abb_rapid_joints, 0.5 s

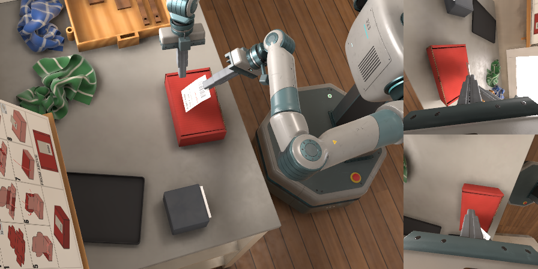R joints 104 25 -100 78 -64 74 -41, 699 -58 144, -1 34 -94, -100 -2 0, 0. L joints 101 19 -91 120 -124 96 10, 636 13 181, 71 1 -71, 71 1 71, 0. Torso joints 583. Base. Camera 963 721 1616, -18 -35 -92, -97 20 11
T_ROB_R: MoveAbsJ [103.9,24.8,-99.7,77.6,-63.9,73.8,-41.5], vmax, fine, tool0;
T_ROB_R: g_MoveTo 0.0;
T_ROB_L: MoveAbsJ [101.1,18.9,-90.9,119.8,-123.9,96.1,10.3], vmax, fine, tool0;
T_ROB_L: g_MoveTo 0.2;
Set_torso [582.5];
Set_base [0.0,0.0,0.0];

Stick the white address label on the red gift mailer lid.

T_ROB_R: MoveAbsJ [103.4,24.1,-99.8,76.4,-64.1,73.6,-42.0], vmax, fine, tool0;
T_ROB_L: MoveAbsJ [97.6,18.3,-93.7,121.6,-128.2,96.6,13.7], vmax, fine, tool0;
T_ROB_L: g_MoveTo 0.0;
